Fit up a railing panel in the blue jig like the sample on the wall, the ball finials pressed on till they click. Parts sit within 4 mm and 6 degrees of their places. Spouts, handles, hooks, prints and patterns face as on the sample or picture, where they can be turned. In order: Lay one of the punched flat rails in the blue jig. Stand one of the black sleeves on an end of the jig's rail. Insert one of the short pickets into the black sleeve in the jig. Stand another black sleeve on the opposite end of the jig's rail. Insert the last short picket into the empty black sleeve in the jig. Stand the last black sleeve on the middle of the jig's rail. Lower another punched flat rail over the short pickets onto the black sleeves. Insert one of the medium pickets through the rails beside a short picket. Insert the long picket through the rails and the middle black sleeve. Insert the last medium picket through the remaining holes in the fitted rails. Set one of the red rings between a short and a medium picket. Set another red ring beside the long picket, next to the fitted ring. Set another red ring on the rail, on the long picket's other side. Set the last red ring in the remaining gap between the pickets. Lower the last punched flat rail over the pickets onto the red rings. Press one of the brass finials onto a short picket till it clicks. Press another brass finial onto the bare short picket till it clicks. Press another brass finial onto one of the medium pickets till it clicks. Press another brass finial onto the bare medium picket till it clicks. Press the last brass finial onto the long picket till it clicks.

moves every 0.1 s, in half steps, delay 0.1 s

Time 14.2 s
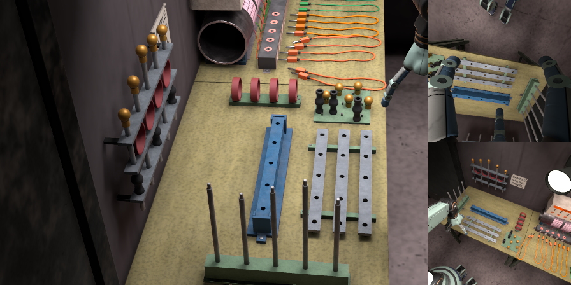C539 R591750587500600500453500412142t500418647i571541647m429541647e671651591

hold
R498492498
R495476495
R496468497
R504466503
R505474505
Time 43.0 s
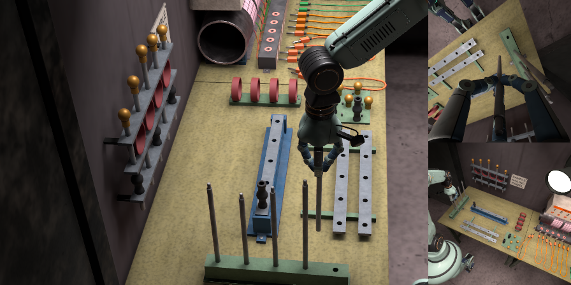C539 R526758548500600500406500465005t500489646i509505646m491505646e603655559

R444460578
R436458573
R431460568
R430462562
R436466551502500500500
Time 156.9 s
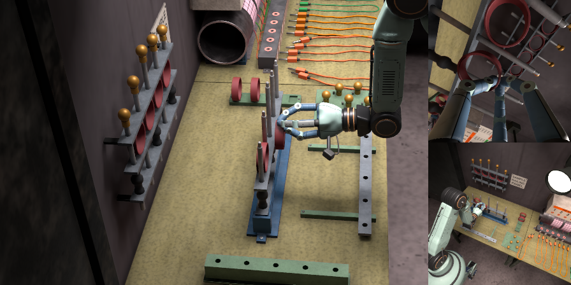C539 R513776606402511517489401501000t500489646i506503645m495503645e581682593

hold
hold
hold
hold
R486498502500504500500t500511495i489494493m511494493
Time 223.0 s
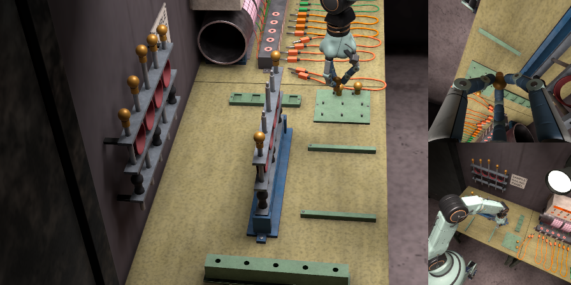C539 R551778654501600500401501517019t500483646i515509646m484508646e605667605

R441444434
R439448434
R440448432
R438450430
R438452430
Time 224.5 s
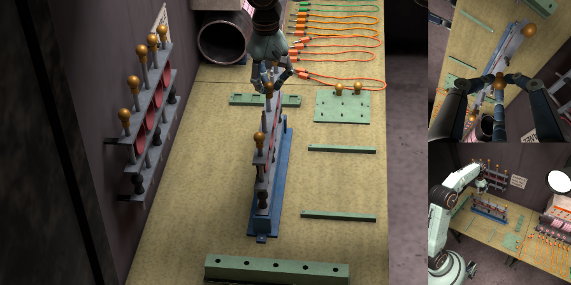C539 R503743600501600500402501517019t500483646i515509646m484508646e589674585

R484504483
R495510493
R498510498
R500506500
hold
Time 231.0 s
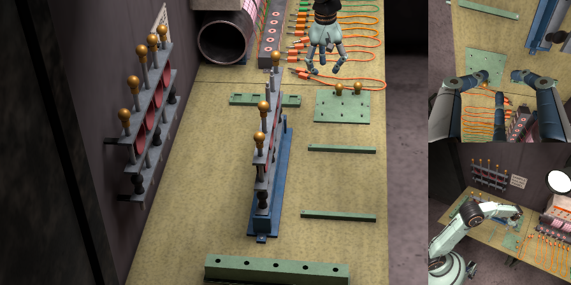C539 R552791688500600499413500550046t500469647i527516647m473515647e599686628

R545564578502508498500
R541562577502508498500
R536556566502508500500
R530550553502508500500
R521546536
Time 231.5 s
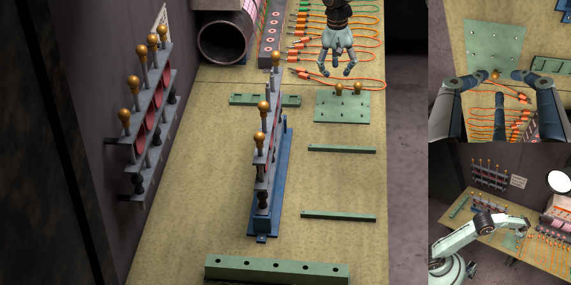C539 R563807707501600500417500556046t500469647i527516647m473515647e600700642

R513540522500502500500
R504530511
R501522504
R500514500
R500506498
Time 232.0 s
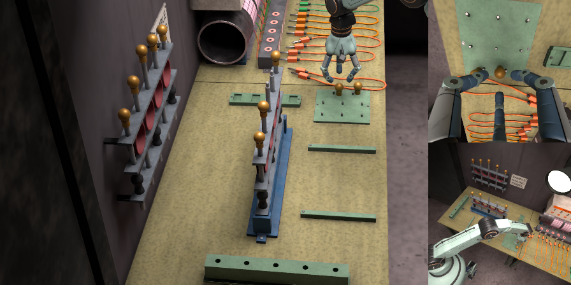C539 R564815710501600500418501557046t500469647i527516647m473515647e600706646

R500502500
hold
R500500500
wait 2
R500514500t500506500i496497500m505497500
R500526500
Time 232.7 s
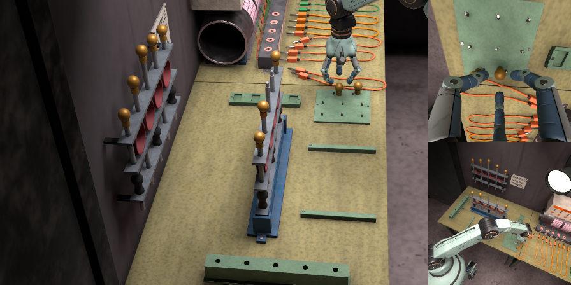C539 R564816710501600500418500557044t500470647i526515647m474515647e600707646

R500532500t500506500i496497500m505497500
R500530500t500506500i496497500m505497500
R500522500t500506500i496498500m505497500
R500512500t500506500i495498500m505497500
Rt500506500i495498500m505497500
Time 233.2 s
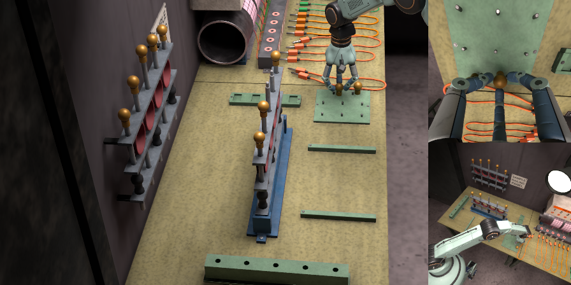C539 R564823710501600500418501557026t500481647i520511647m482510647e599711647

Rt500506500i495497500m505497500
Rt500501500i495497500m501500500
Rt500509495i489493494m512493493
R500502500t500519490i478487486m523486485
Rt500520489i477487485m524486484
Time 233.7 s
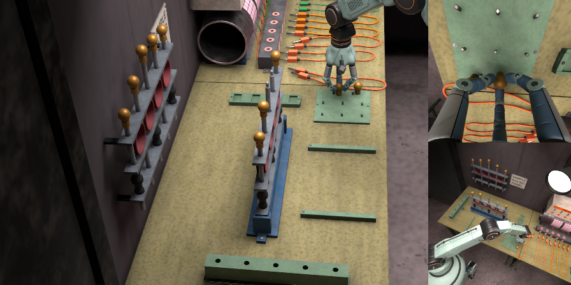C539 R565823710501600500418501557019t500484647i516510647m484509647e599711647

R500496500t500518491i479488487m522487486
R500480500i480488487
R498460498t500517491
R493440483500498500500
R483426467500496500500t500518490i478487486m523486485
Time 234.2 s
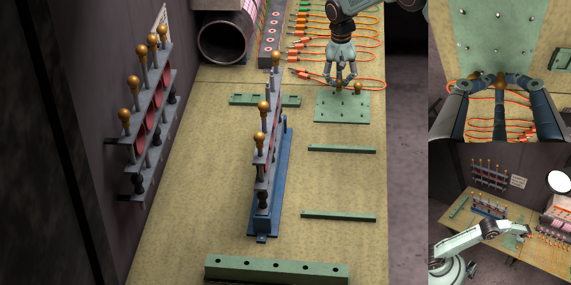C539 R564815709500600500417500556019t500484647i516510646m484509647e600705645

R472424447500492500500t500521488i476485483m526485482
R464428432500488500500t500523487i473484481m529483480
R463432426500488500500t500524486i472483479m530483478
R463432426500488500500
R463432426498488500500
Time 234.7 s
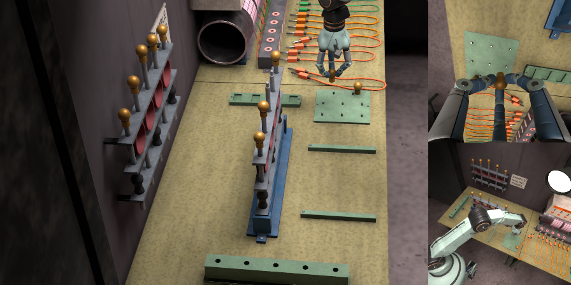C539 R555796691500600501412500548018t500485646i516510646m485509646e599688630

R461432425498488500500
R457432427498488500500
R454432430500488500500
R452432432500488500500
R449432436498490500500
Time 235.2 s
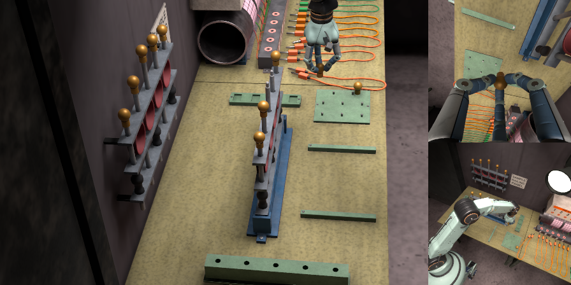C539 R542777671500600501407500538018t500485646i516510646m485509646e599677616

R445432439498490500500
R442432441498488500500
R438432442500488500500
R438432444500488500500
R437434446498488500500
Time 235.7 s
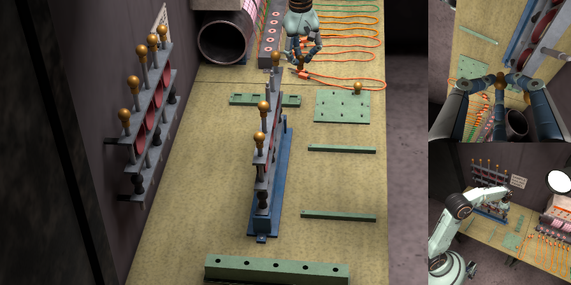C539 R525757654501600501404500527018t500485646i516510646m485509646e596674607

R437434448498488500500
R442442453500490500500
R452450458500492502500
R463462466500492502500
R471476475500494500500
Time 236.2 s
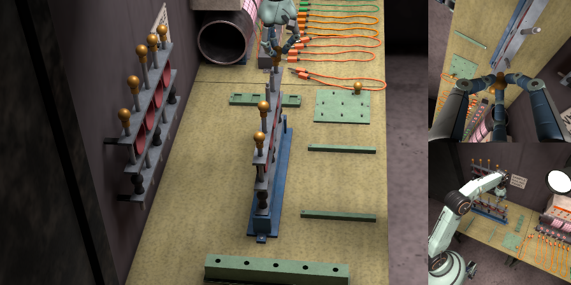C539 R511743642500600501402500518018t500485646i516510646m485509646e589678603

R482494485
R489510492
R496512497
R500506500
hold
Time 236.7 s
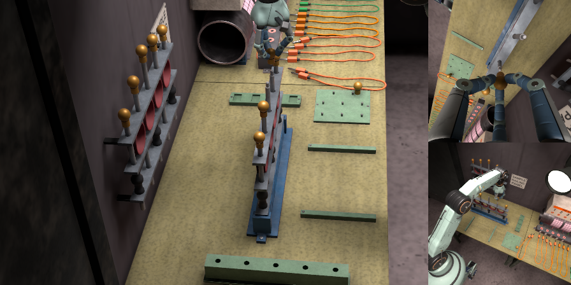C539 R509745641501600501402500518018t500485646i516510646m485509646e587680602

Rt500523486m529482478
R500500500
hold
R500500500500498500500
hold
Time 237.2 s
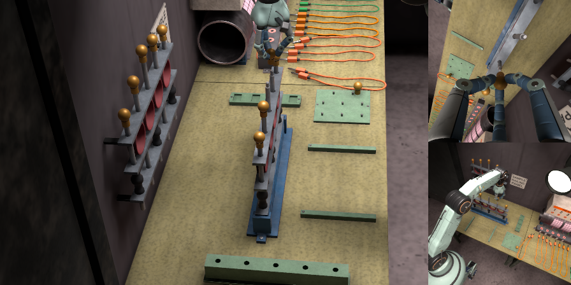C539 R509745641500600501401500517018t500485646i515510646m484509646e587680603

hold
R502512500
R502524500
R502526500
R500520500
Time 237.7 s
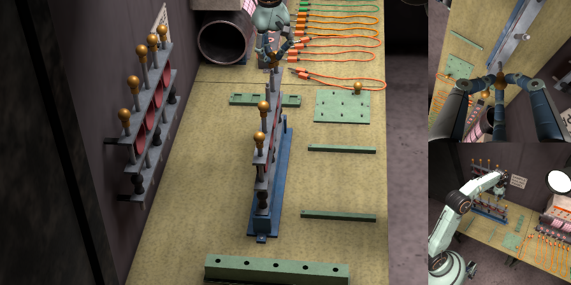C539 R510749641501600501401500517018t500485646i515510646m484509646e587680603

R500516500
R500514500
R500508500
hold
hold
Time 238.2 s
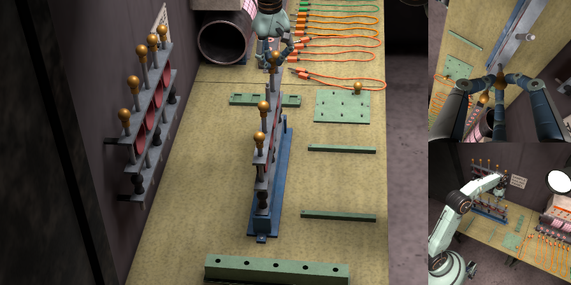C539 R509752641500600501401500517018t500485646i515510646m484509646e587680603

R500508500
R500516500
R500520500
R502520500
R500526500
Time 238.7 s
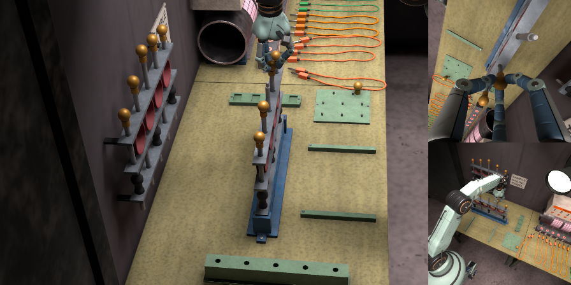C539 R510754641500600501401500517018t500485646i515510646m485509646e587680603

R498530500
R498532500
R500530502i473483481m529483480
hold
hold
R498520500t500517491i479487487m523487486
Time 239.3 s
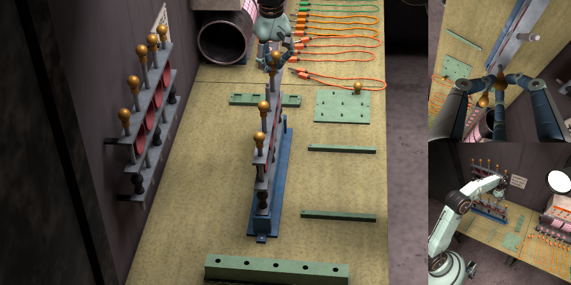C539 R510755641499600501401499517018t500485645i515510645m485509645e587680603

R498508500t500506498i492495497m508495497
R498502502t500499500i501500500m499500500
R500498502t500497500i502501500m498501500
R500496500t500496500i504502500m497502500
Rt500486500i511506500m490506500
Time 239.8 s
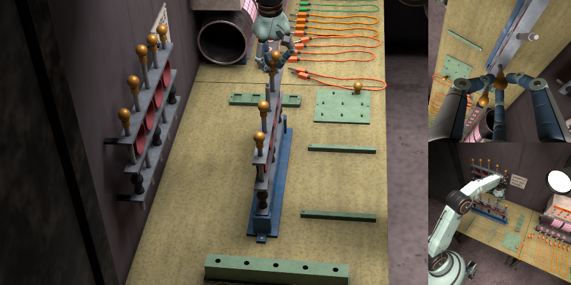C539 R510754641500600501401500517025t500481646i518511646m482511646e587680603

hold
Rt500492500i506503500
Ri501500501
hold
R500496500
R500480500
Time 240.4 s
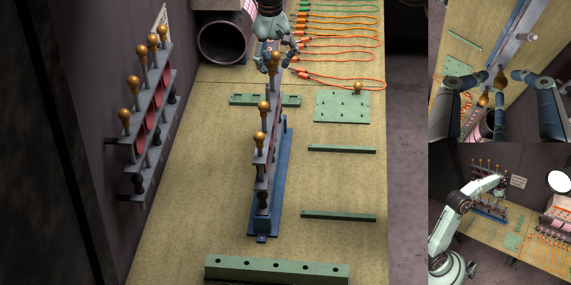C539 R509753641500600501401500517046t500469646i527516647m473516646e587680603

R504464503
R519454519
R539454538
R558468557
R568486571
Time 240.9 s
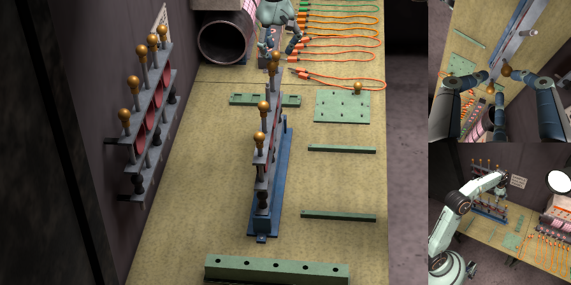C539 R517743649500600501401500517046t500469646i526516647m473516646e592676605

R572510574
R570530571
R567550567
R560564560
R556572557
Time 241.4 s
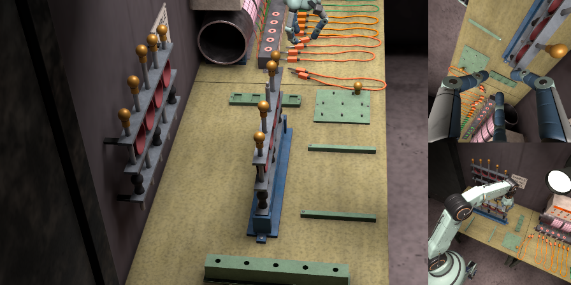C539 R536752667500600500401500517046t500469646i526515647m473516646e600673611

R554574557
R556574557
R556574557
R556574557
R554572555
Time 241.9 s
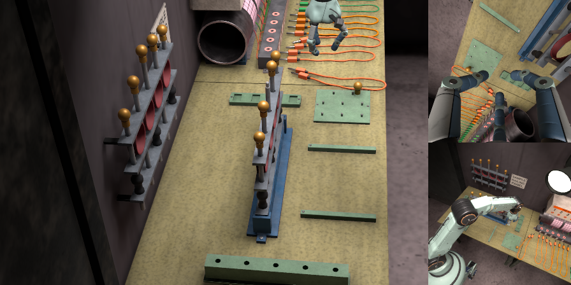C539 R550771681500600500401500517046t500469646i526515647m473516646e602677621

R554572555
R556574555
R556574555
R554572555
R556574557
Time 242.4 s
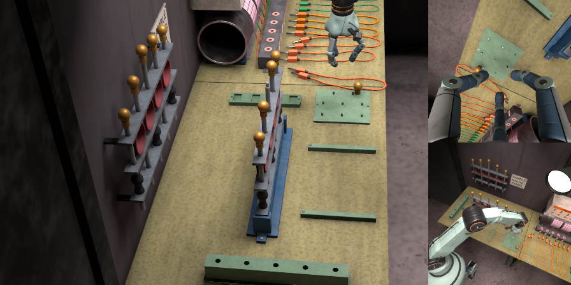C539 R565791696500600500401500517046t500469646i526515647m473516646e604686633

R554572555
R547566548
R539558538
R524548526
R514542514
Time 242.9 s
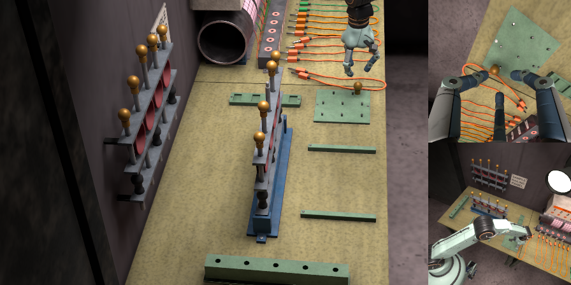C539 R578808709500600500401500517046t500469646i526515647m473516646e607697644

R505530505
R502520502
R500512500
R500508500
hold
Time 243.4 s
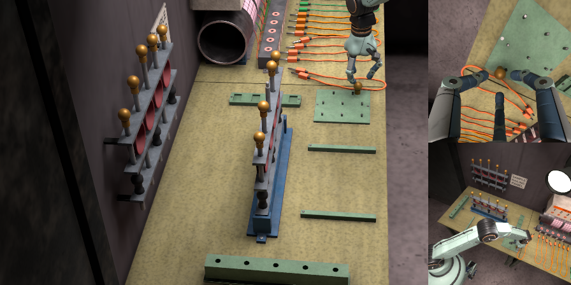C539 R579815710500600500401500517046t500469646i526515647m473516646e607700646

hold
hold
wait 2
R500514500t500504501i496497500m503498501
R500528500
R500532502t500504500i495497500m504498500
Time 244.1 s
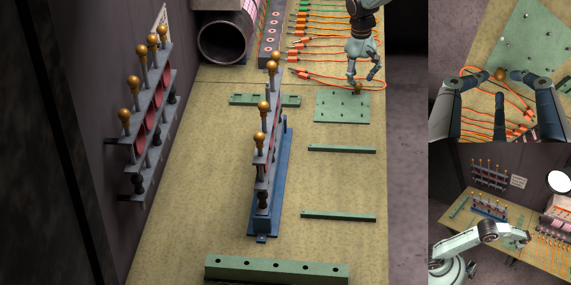C539 R579818710501600500401500517040t500472647i524514647m474515647e606702647

R500530502t500506500i495497500m505497500
R500522500t500506500i495497500m505497500
R500512500t500505500i495497500m505497500
Rt500506500i495497500m505497500
Rt500505500i495497500m505497500
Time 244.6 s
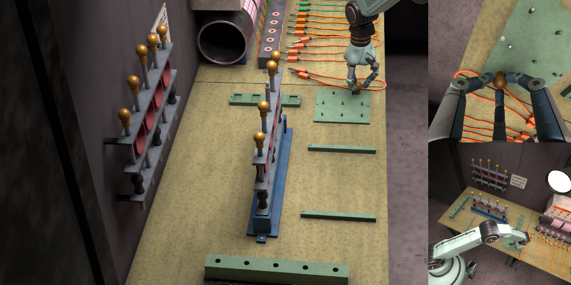C539 R579823710500600500401500517023t500481647i517510647m482511647e606705648

Rt500505500i500500499m505497500
Rt500500499i500500499m505497499
R500502500t500510495i487492493m511493494
Rt500517491i477487487m519488488
R500498500t500519490i475486485m521488486
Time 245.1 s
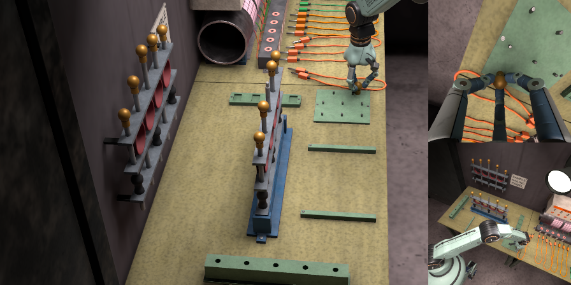C539 R579823710500600500401500517019t500483646i516509646m485509647e606705648

R500482500t500518491i477487486
R498462498
R492442489
R481428477t500519490i476486485m522488485
R466426458t500521489i474484483m525486483
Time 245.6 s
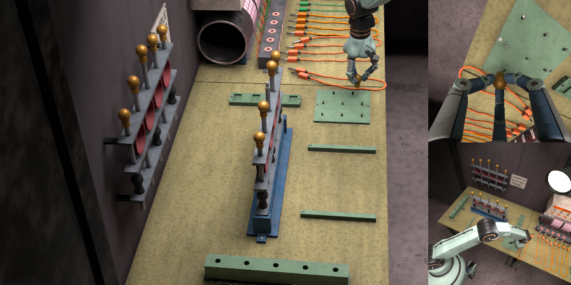C539 R577812708500600501401500517019t500483646i516509646m485509646e606697644

R454430444t500523487i471483480m527485481
R451436438498500500500t500524486i470482478m528484479
R449434436
R451434438
R451434438
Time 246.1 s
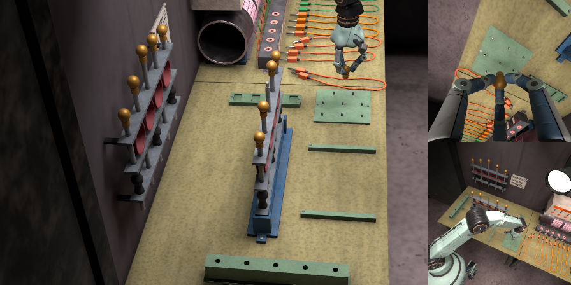C539 R562791690500600501401500517018t500483646i515509646m485509646e603683630

R449434438
R451436438
R451436438
R449434438
R449436438
